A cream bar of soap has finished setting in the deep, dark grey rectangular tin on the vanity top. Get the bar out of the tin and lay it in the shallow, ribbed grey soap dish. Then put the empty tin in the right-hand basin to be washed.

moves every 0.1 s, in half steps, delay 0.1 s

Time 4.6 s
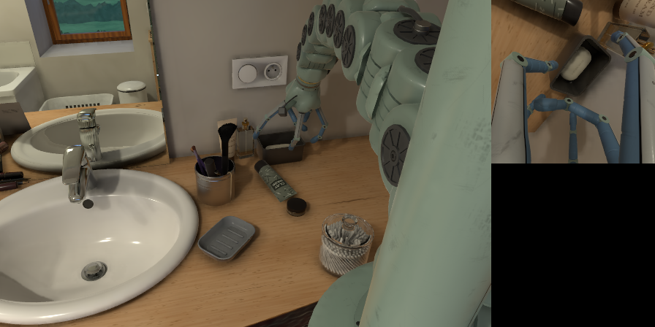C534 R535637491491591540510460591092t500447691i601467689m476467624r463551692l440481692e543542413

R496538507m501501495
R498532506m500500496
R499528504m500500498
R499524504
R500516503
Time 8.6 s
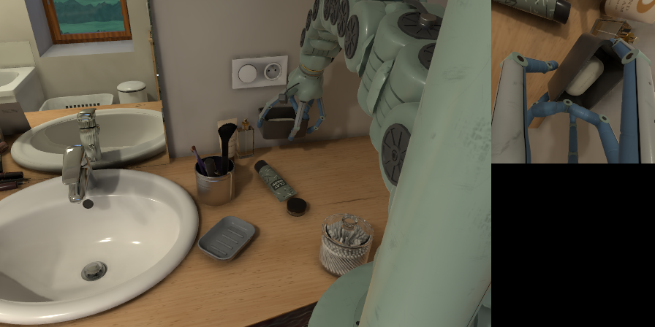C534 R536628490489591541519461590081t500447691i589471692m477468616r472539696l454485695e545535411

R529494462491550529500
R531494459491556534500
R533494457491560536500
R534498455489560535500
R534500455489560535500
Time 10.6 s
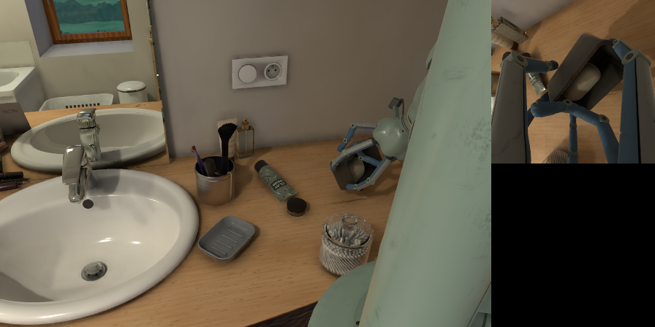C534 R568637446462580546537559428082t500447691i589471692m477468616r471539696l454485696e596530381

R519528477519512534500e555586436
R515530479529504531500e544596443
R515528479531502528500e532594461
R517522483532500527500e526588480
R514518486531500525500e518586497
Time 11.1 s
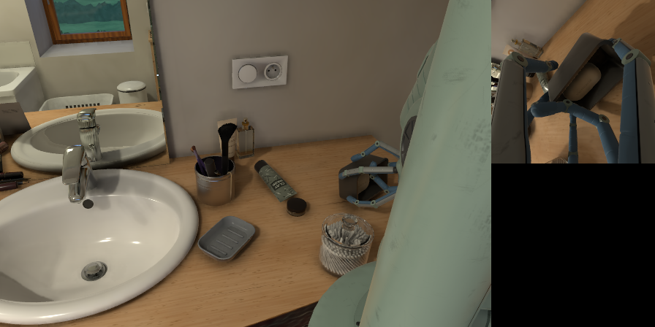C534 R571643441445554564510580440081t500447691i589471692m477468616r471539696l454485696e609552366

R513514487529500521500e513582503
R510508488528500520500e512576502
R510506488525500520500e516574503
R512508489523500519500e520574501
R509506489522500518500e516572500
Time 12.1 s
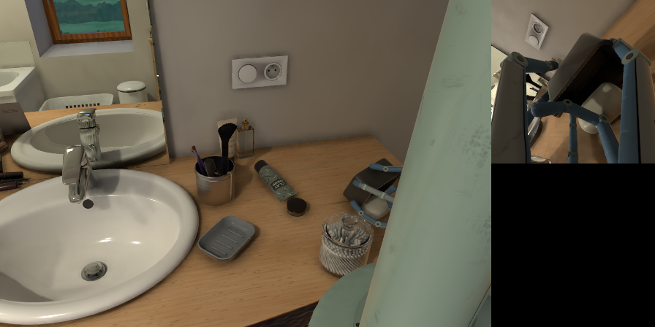C534 R576644437435506576481595476081t500447691i589471692m477468616r472539696l454485696e616589366

hold
Re519500495
hold
hold
R497500500
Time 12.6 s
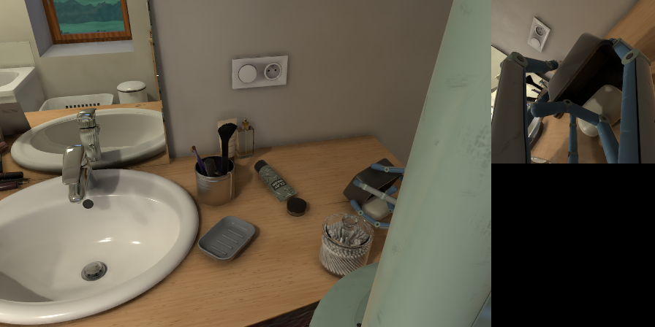C534 R576644436436505576479595477081t500447691i589471692m477468616r472539696l454485696e618591365

hold
R499498504
R492496509500500497500
R489490514497500495500e511472509
R485482519491498492500
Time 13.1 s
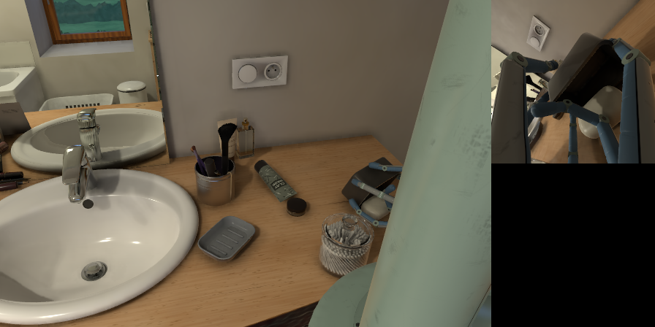C534 R575644438436506576481595476081t500447691i589471692m477468616r472539696l454485696e618590366

R484472523481498485500
R477466528475500477500
R478456526474500468500
R481454523475496461500
R483456520483492452500
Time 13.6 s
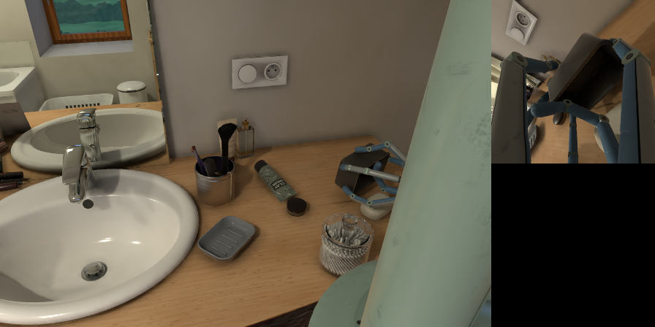C534 R569636444439533573500591459081t500447691i589471692m477468616r472539696l454485696e618566369

R486462520493488445500
R487472523501484439500
R487478523509478435500
R487484523511474434500
R485492521508472434500
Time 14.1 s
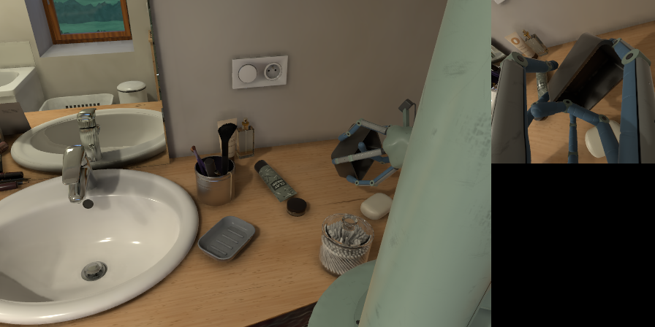C534 R567630449457562565553576462081t500447691i589471692m477468616r472539696l454485696e607538371

R485496524506468435500
R487500523504466436500
R488502524500466438500
R485504524497464438500
R488506521495466447500
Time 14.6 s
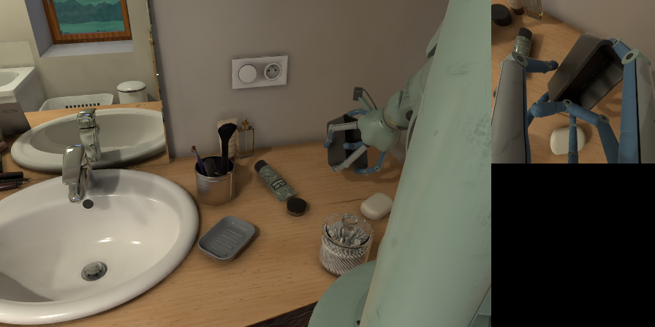C534 R565631455480579558594532488081t500447691i589471692m477468616r472539696l454485696e590527378

R487506515493472458500
R493508512494476464500
R493506512494478469500
R494504511493480474500
R494504508493482476500e426502517
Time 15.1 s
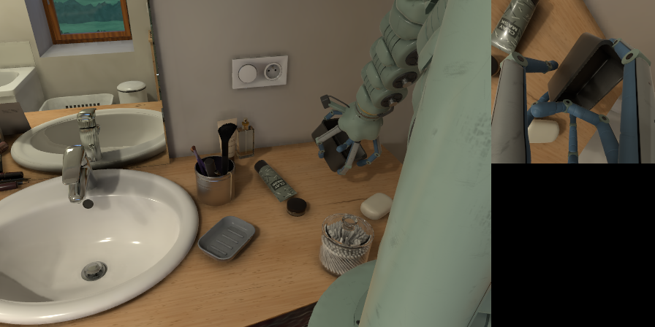C534 R564633459497587550599496513081t500447691i589471692m477468616r472539696l454485696e566520392

R494506508495482478500e437512510
R495506509494482479500
R495508506491482480500e446524500
R494510508491480477500
R492512509489478475500e473530501
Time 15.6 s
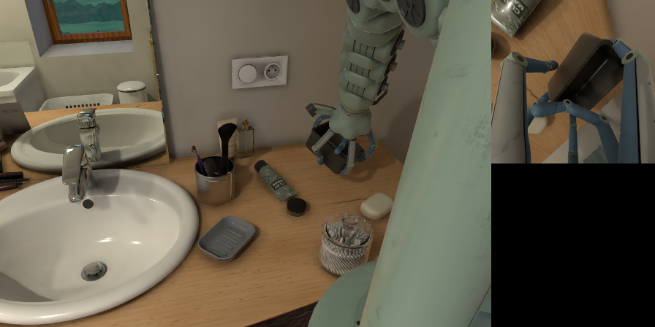C534 R563635460507589544594479528081t500447691i589471692m477468616r472539696l454485696e547524394

R492512509488478477500
R494518508488478477500
R495526509489476475500
R497534510489478478500e501536521
R499540507493486486500e501532527
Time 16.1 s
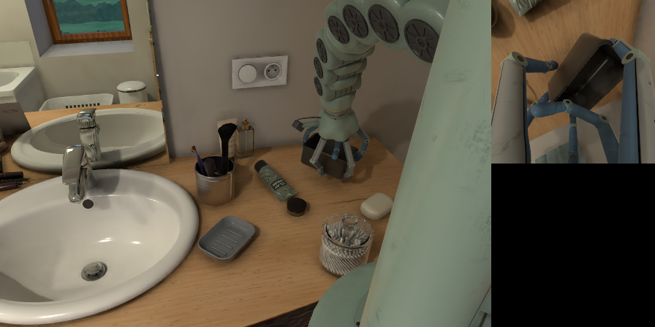C534 R562641462521591536576462552081t500447691i589471692m477468616r472539696l454485696e543533394

R500540503
R498532499
R500522500500498500500
R500512500
R501506498500500500500
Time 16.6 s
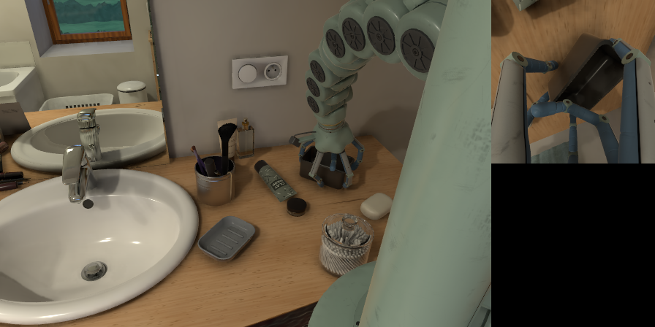C534 R562650462523591535572460557081t500447691i589471692m477468616r472539696l454485696e544540398

hold
hold
Ri507498499r493510500l491497500
Ri509497498r488517500l480494500
Ri510497497r488517500
Ri510497496r494508498l487496498
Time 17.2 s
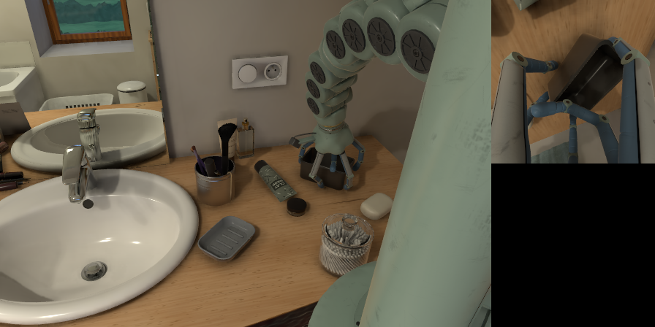C534 R562650462523591535572460557088t500447691i594469692m477468616r466547696l447483696e544541398

Ri505499498r500500497l500500497
Ri501500500r501499498l502501498
Rr502498498l504501498
Rr502497498l503501498
hold
hold
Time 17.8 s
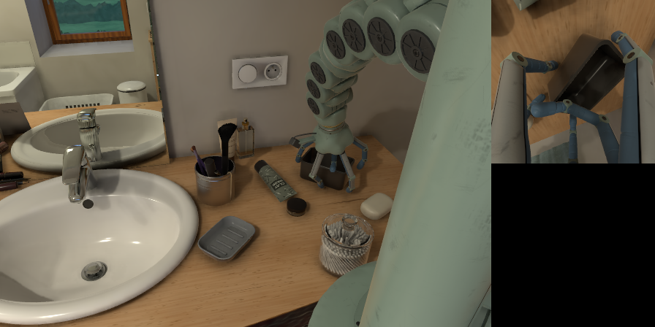C534 R562650462523591535572460557091t500447691i601467689m477468616r463551692l441481691e544541398

hold
R500492500
R498484499
R500470497
R498456496
R497440495
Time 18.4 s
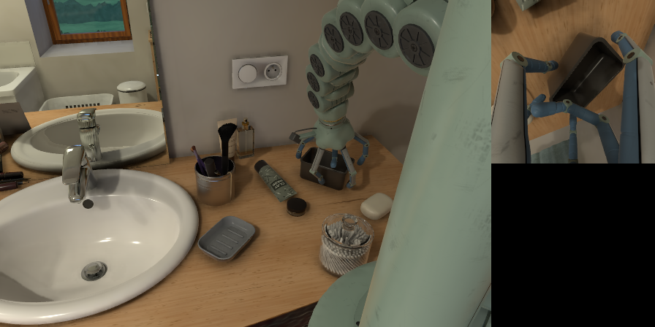C534 R562645462523591535572460557091t500447691i601467689m477468616r463551692l441481691e543538397

R495432493
R495432493
R495442491
R495454496
R497470497
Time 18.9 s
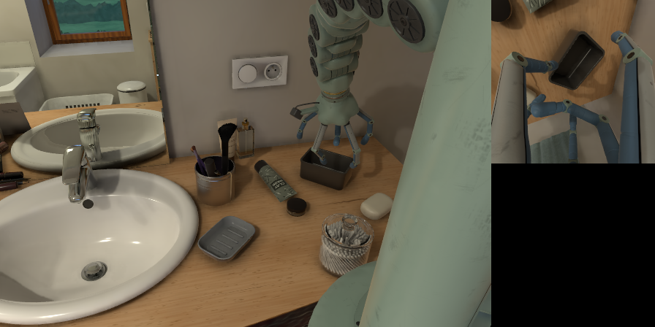C534 R561630460523591535572460557091t500447691i601467689m477468616r463551692l441481691e538524393

R500486500
R500494500
hold
hold
Rt500484500i492503502m501502510r494508500l513504500
Rt500483500i491503503m504505514l516505501
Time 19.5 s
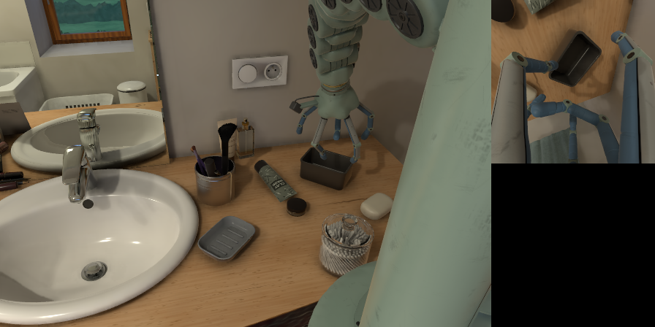C534 R560626459523591535572460557091t500447691i601467689m477468616r463551692l441481691e537521392

Rt500485500i483506506m504505514l515505501
Rt500494500i484505505m505506514l514505500
Ri487504503m505507513l514505499
Ri492503501m505507513l513504499
Ri494502500m506508513
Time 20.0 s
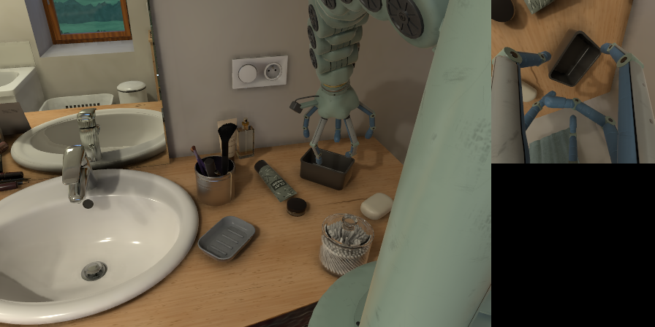C534 R560626459523591535572460557104t500428692i580474696m483476637r458558692l464488692e537521392

Ri494502500m506509512
Ri494502500m507509512
Ri494502500m507510512
Ri494502499m508511511
Ri494502499m508511510
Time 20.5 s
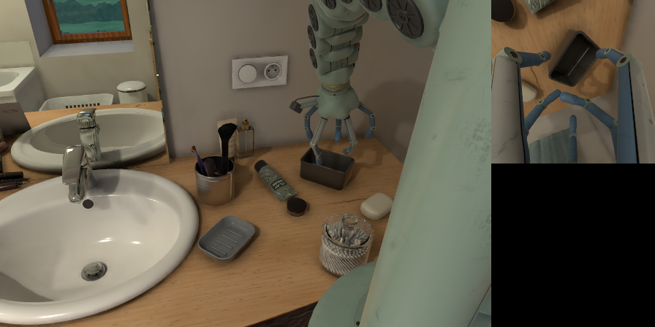C534 R560626459523591535572460557094t500428692i572477696m491488655r458558692l471491691e537521392

R501502498497500500500i495502499m509512510
R508504491493498499500i494502499m509512509
R518508481486496499500i494502499m509513509
R532514464473492498500i494502499m510513508
R546520450462488499500i494502498m510514507
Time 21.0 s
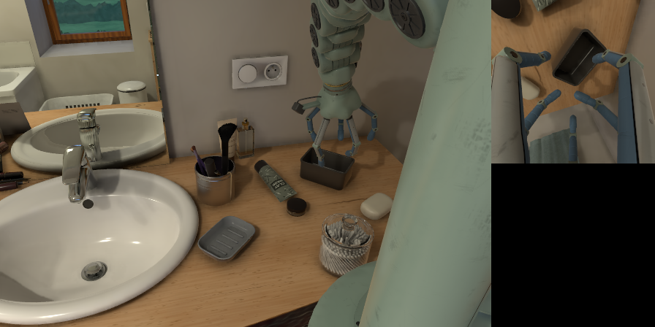C534 R562627457523593530571463560091t500428692i561480694m506508673r458558692l471491691e539521393

R560528433450484501500i495502498m510514506
R565530427445480501500i496501498m510514505e589544537
R563528430446480502500m508511504
R554524441455484504500m506508504
R540520458466490503500m504506503
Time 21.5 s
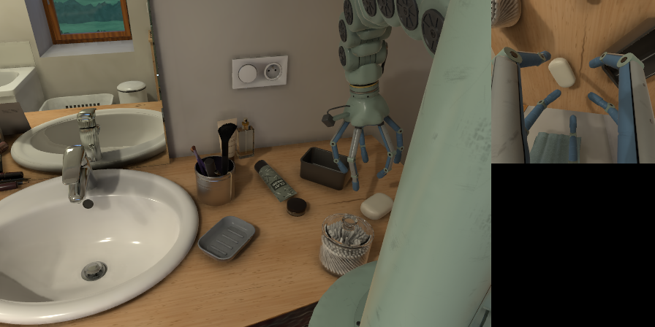C534 R577633438521597492560493580108t500428692i553483691m522530683r457558692l471491691e557528401

R527512473477494502500m504505503
R513506487489498501500m504505503
Rm504505503
Rm504505503
Rm504505503
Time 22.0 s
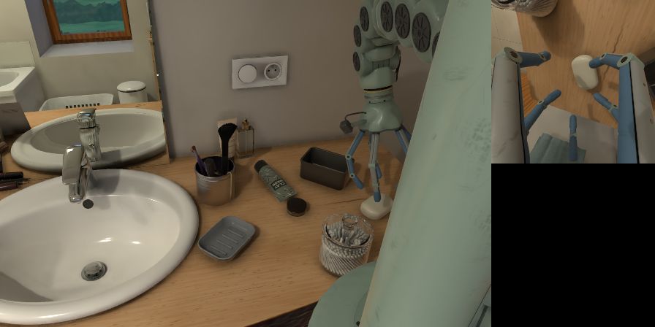C534 R583636430520595476555509583116t500428692i553483691m528539688r457559692l471491691e566535405

Rm503505502
hold
R497500500
hold
hold
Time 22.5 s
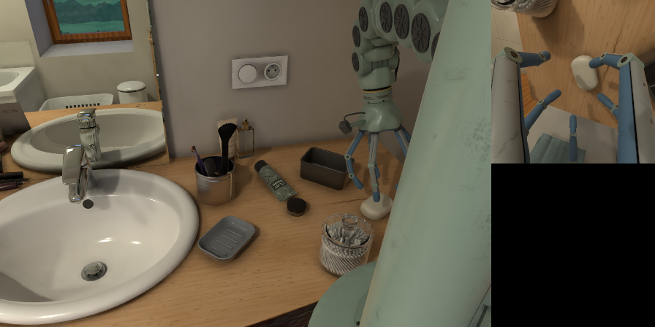C534 R583636430520595476555509583121t500428692i553483691m533545691r457559692l471491691e565535405

hold
R500510500
R500520500500498500500
R500532500
R500542500
R502550501
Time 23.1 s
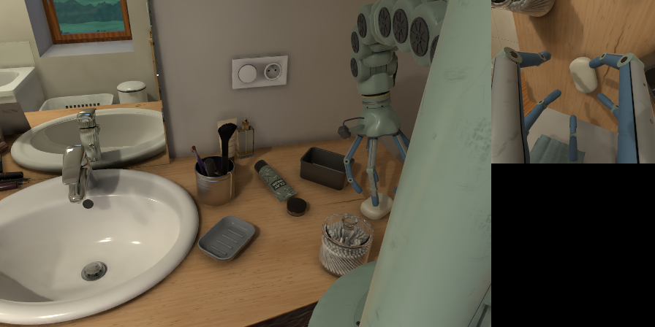C534 R583640430520595476555510583121t500428692i553483691m533545691r457559692l471491691e566538405

R502552501502498501500
R501544498
R501532498
R502520501500500500500
R502510501
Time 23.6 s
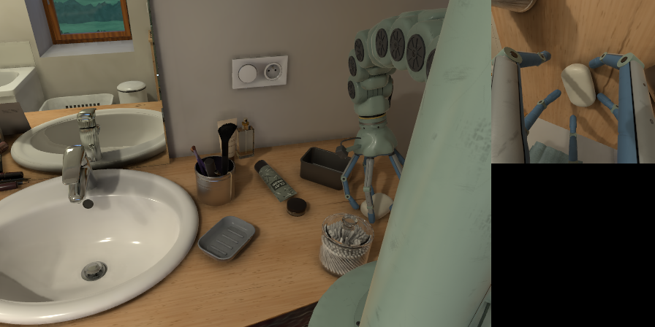C534 R583652430520595476554510584121t500428692i553483691m533545691r457559692l471491691e567547407

R500510500i501500501m501502501
Ri503499502m502503502
hold
Ri504499503
Ri490503502m494492502
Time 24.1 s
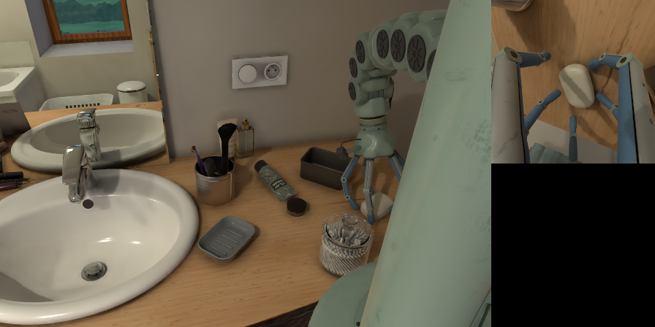C534 R583653431519595477554509584120t500428692i551483691m531543691r457559692l471491691e567547407

Rm493491502
Ri490503502
Ri490503502m496495501
Ri490503502m497496501
Ri489503502m496495501
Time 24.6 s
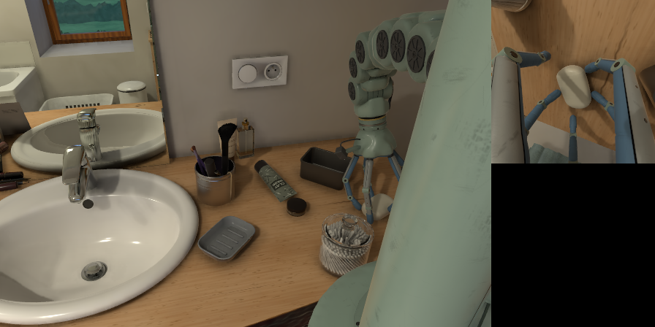C534 R582653431519596477554510584113t500428692i542486693m525535693r457559692l471491691e567547407

Ri487504500m496495501
hold
hold
Rm500500501l505501500
Ri494501500m501501501l507502499
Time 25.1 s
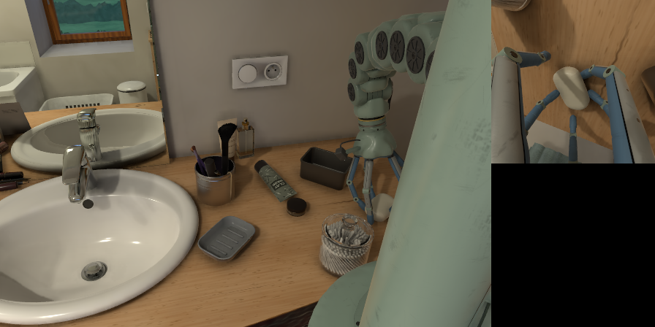C534 R583653431519595477554509584107t500428692i529491694m521528693r457559692l469490692e567548407

Ri493501500m500501501l510503499
Ri492501499m499500501l512504498
Ri492501499m497498501l514504497
Ri492501499m496497501l515505496
Ri488504496m493490498l502501499
Ri485505495m490486497l502501498
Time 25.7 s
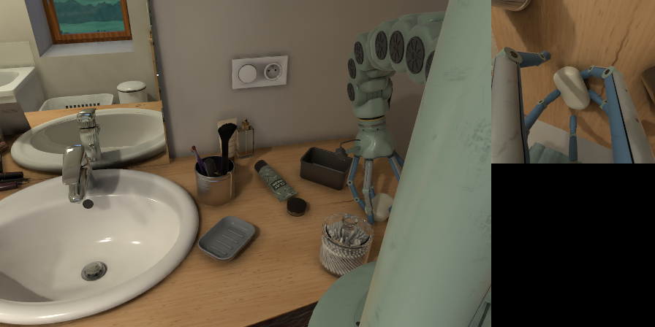C534 R583653431520595477554509584107t500428692i528491695m520528694r457559692l471491692e567548407

Rm492489498l504501497
Ri492502497m496494498l501500498
Ri494502498m497496499
Rl501500501
Rl502501502
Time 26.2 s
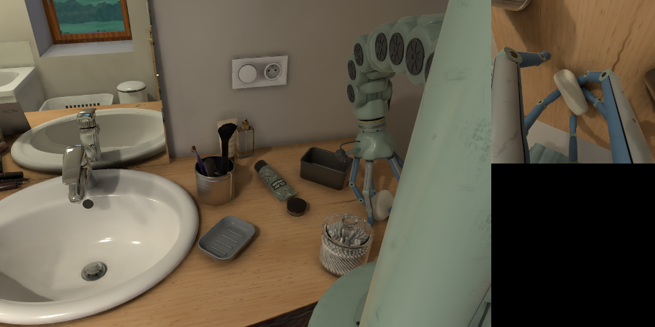C534 R583654430520595476554510584096t500428692i515495691m511515691r457559692l472491690e567549407

hold
hold
hold
hold
hold
R502500501
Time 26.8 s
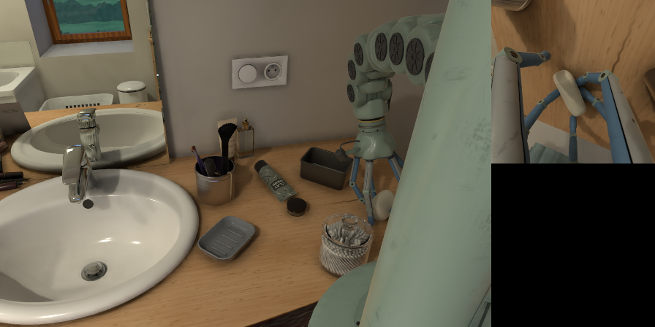C534 R583654430520595476554510584094t500428692i513496690m509512691r457559692l470490693e567549407

hold
hold
hold
R500500500503500503500
R501500498508500506500
R500498497514500511500
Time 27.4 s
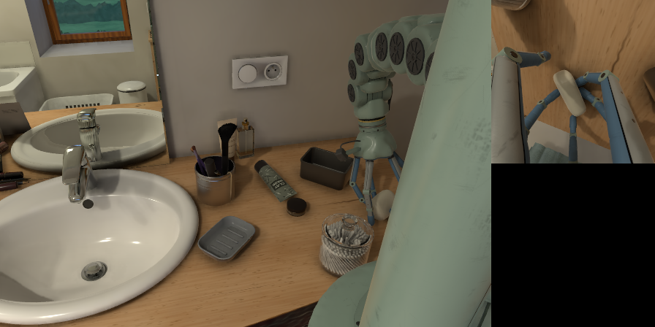C534 R583654431519595476554510584094t500428692i513496690m509512691r457559692l470490693e567548407

R501498496519500515500
R501498493523500519500
R504496493526500522500l501500499
R506496492528500523500l502501498
R508498494528500523500l501500497e532472467
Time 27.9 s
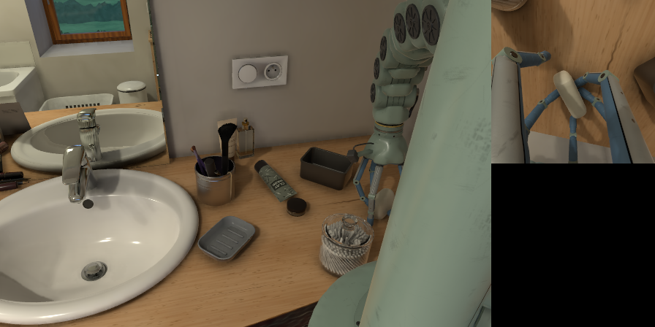C534 R582654430505600494553502585094t500428692i512496690m509512691r457559692l471491692e571537400

R511498493528500523500l502501497
R512498492528500523500
R508498491528500523500l501500501
R507498488528500523500l500500503e584500460
R506500487528498523500l502501503e585512451
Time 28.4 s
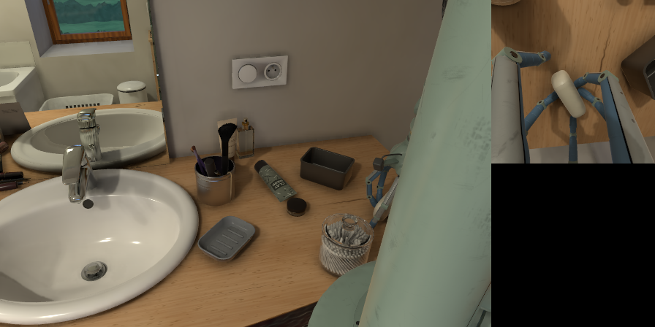C534 R584653430483596521555491583094t500428692i511496690m509512691r457559692l472491690e586531391

R510498490526498522500l502501503e593522444
R508500491523498519500l501500501e585528443
R508498494521500515500l501500499
R507498495517500511500l498499497
R504500495511498509500l496499497
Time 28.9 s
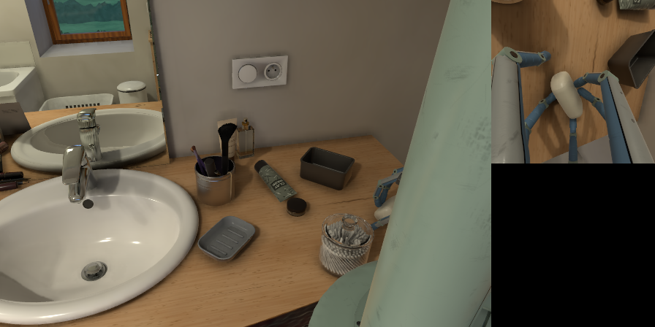C534 R585652428466584542557483580094t500428692i511496690m509512691r457559692l472491693e608536377

Rl497499497
R500500500l500500498
Rl504501500
Rl508503501
Rl507502503
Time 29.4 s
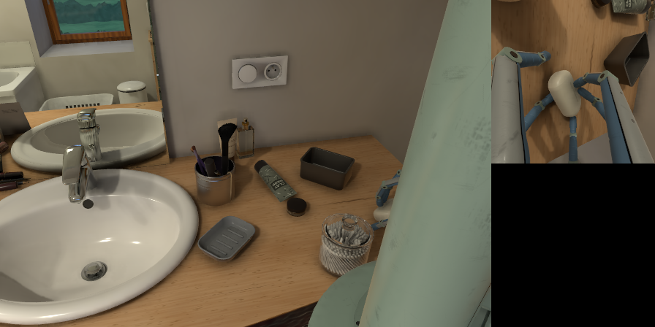C534 R585652428463581546557481580094t500428692i511497689m509512691r457559692l468490690e612539374

Ri509497499m507509500l508502502
Ri508498498l508503501
Ri508498498m507510501l507502499
Ri510497500m508511501l502501497
Ri513496501m508511501l492498498
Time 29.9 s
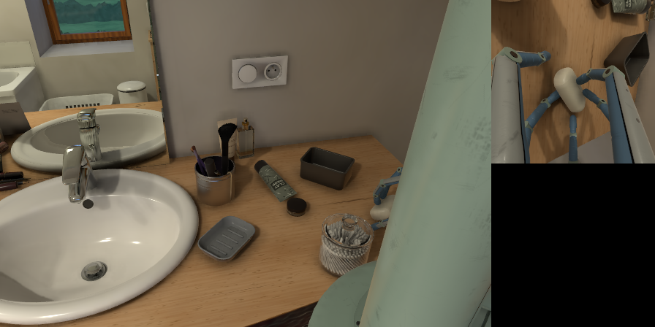C534 R585652428462581546557481580101t500428692i519494688m515521691r457559692l477493693e612539374

Ri514495502m508511500l493498498
Ri514495501m508511500l495498500
Ri514496500l499500500
Ri511496500l501500501
Rl502501501
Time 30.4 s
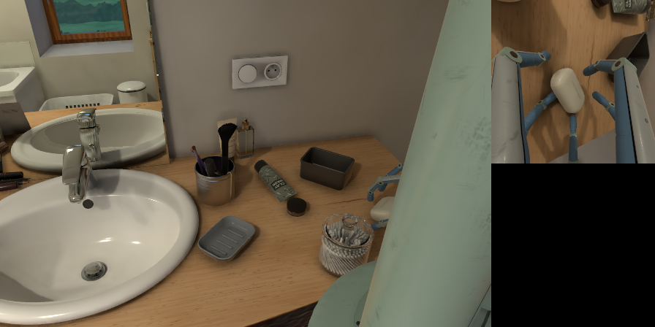C534 R585652428462581546557481580115t500428692i540487689m527538692r457559692l470490691e612539374

Rl505501501
Rl506502500
Rl506502499
Rl503501498
Rl500500498
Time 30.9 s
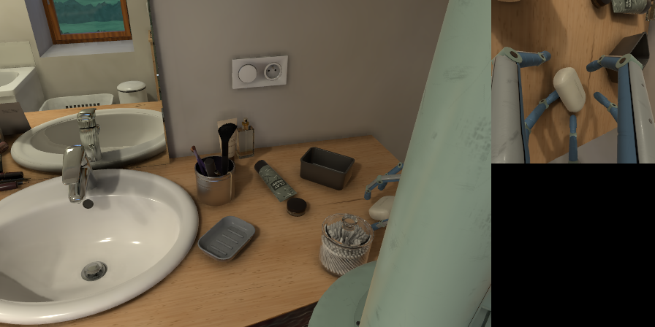C534 R585652428462581546557481580116t500428692i546485690m528539692r457559692l474492692e612539374

Rl496499498
Rl493498499
R503500497l491497500
R505500494l493498502
R509498489l498499503
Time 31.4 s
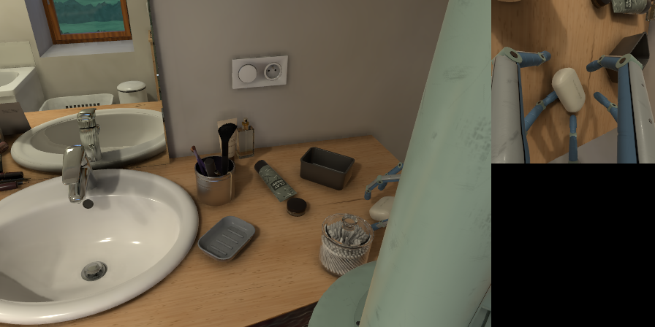C534 R585652428462581546557481580116t500428692i546485690m528539692r457559692l468490690e612539373

R511498483l504501503
R517496480497502500500l507502503
R517490480494500498500l510503501
R511476486488500490500l504501499
R506466492481500485500i500500501l499500498
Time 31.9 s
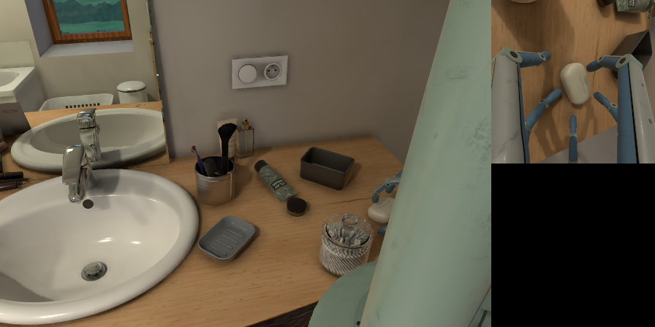C534 R589650424463582544557482580116t500428692i546485690m528539692r457559692l474491694e614537371

R498460499477500481500l496499498
R496462505474500481500i500500502
R494468508478500482500i500500501
R493482505485500487500l499500500
R499490504492500494500
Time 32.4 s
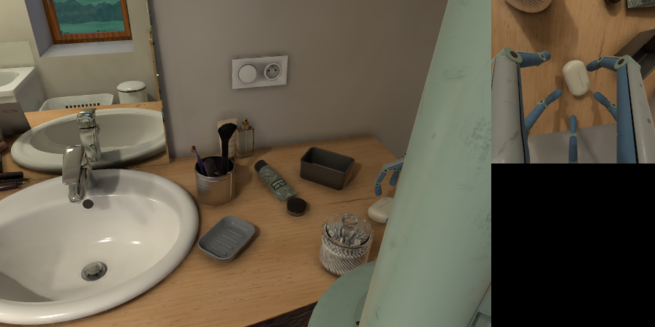C534 R590642422478594527555489583116t500428692i546485691m528539692r457559692l473491691e593521381

hold
hold
hold
R498496506497500497500t500513500i510497500m506509500r508489500l471491500
R494494511492500494500
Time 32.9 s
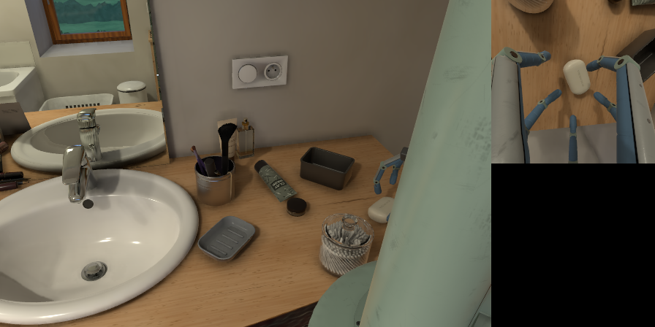C534 R590640422480595524555491583116t500428692i546485691m528539692r457559692l472491692e589520383

R488490518486498489500
R484488523480498483500
R480486528477498481500
R480490525478500482500
R486492517485500487500
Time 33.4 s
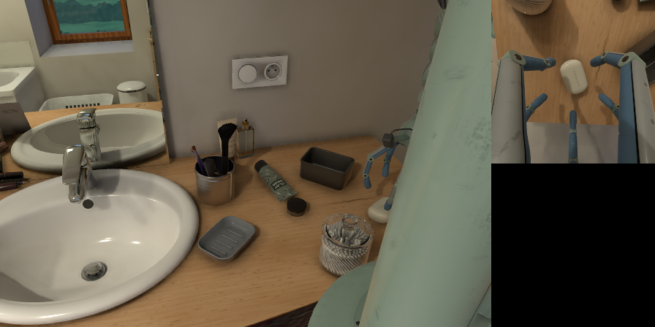C534 R587638427492599509552497585106t500441692i556482691m535548692r465548692l444482692e574522389

R491496511491500492500
R496498505495500496500
hold
R500500500
hold
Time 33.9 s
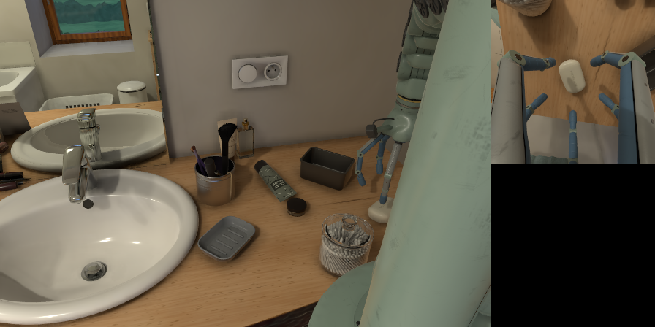C534 R585637429500600500552500585106t500441692i556482691m535548692r465548692l444482692e571524391

R500502500
R500508500
R500518500
R501532498
R501542498
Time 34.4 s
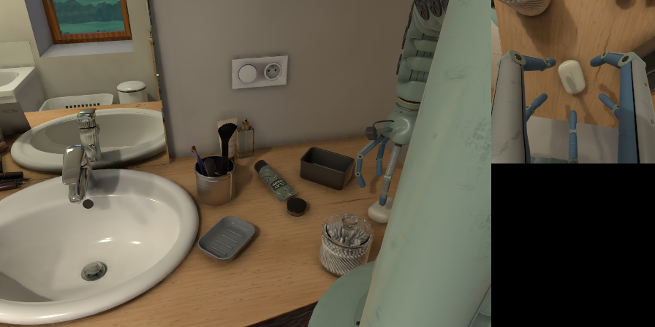C534 R585639429500600500552500585106t500441692i556482691m535548692r465548692l444482692e571525392

R500550500
R502552501
R502544501
R500532500
R498522499
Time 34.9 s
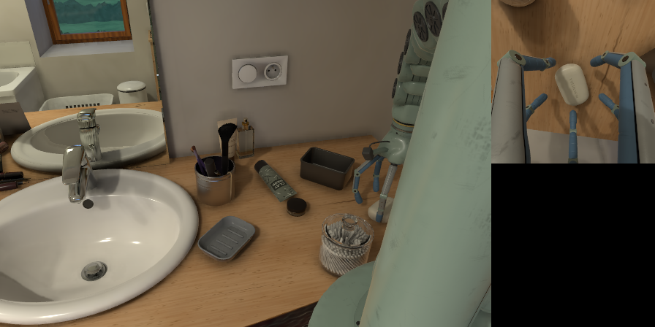C534 R585650429500600500552500585106t500441692i556482691m535548692r465548692l444482692e575535394

R498514499
hold
hold
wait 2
Rt500513500i490503500m493491500r507491500l510503500
Rt500508501i493502501m495493501r505493501l507502501
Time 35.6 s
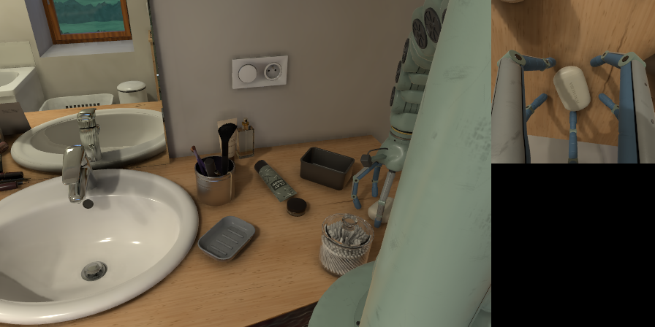C534 R585654429500600500552500585106t500441692i556482691m535548692r465548692l444482692e575537394

Rt500504502i496501502m498497502r502497502l504501502
Rt500504503i496501502m498497502r502497502l504501502
Ri496501502m497496502r503496502l504501502
Rt500508501i495502501m496494501r504495501l506502501
Rt500510500i494502501m496494501r504494501l506502501
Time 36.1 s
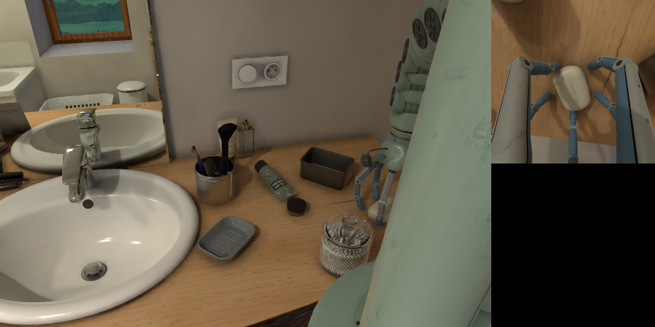C534 R585654429500600500552500585086t500452695i547485694m529539694r470541694l453485694e575537394

Rt500510500i493502501m495493500r505493500l507502501
Ri493502501m495493500r506493500l507502501
Rt500505499i493502500m494492499r506492499l508503500
Ri492503499m495494499l508503499
Rm496496499l509503499
